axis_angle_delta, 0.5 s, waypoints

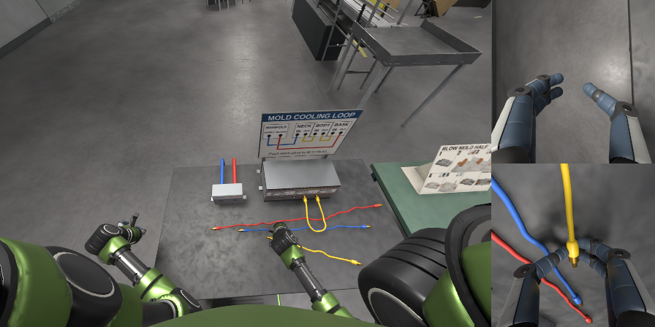R 298 -156 18, -1 10 -100, -95 32 4, 11, tips 0 -14 144, 12 14 147, -12 14 147. L 358 500 141, 47 47 -75, -11 -81 -58, 30, tips 0 24 145, 12 -23 147, -12 -23 147. Base. Camera 103 -3 977, 57 -3 -82, -6 -100 0

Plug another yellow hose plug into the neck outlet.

right position: 0.7 -0.4 2.9; rotation: 0.17 -0.82 -0.55 4.6; gripper: 0.0; thumb: 0.0 2.9 -1.6; index: 0.0 -2.7 -1.3; middle: 0.0 -2.5 -1.3
left position: 0.0 0.0 0.0; gripper: 3.0; thumb: 0.0 0.0 0.0; index: 0.0 0.0 0.0; middle: 0.0 0.0 0.0
base: 0.0 0.0 0.0
